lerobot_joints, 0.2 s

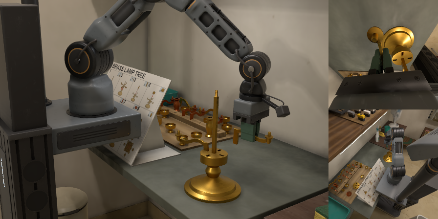R joints 57 40 92 1 48 -161, 334 -417 166, 0 2 -100, -97 -23 -1, 6. Torso joints 575. Base. Camera -419 -1150 533, 53 80 -28, 84 -55 1
{"j1.pos": 56.9, "j2.pos": 40.2, "j3.pos": 92.3, "j4.pos": 0.8, "j5.pos": 48.3, "j6.pos": -160.5, "grip.pos": 6, "t1.pos": 575.4, "forward.pos": 0.0, "left.pos": 0.0, "turn_left.pos": 0.0}

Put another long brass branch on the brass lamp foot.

{"j1.pos": 57.8, "j2.pos": 40.8, "j3.pos": 92.3, "j4.pos": 0.2, "j5.pos": 47.3, "j6.pos": -161.3, "grip.pos": 0, "t1.pos": 575.4, "forward.pos": 0.0, "left.pos": 0.0, "turn_left.pos": 0.0}
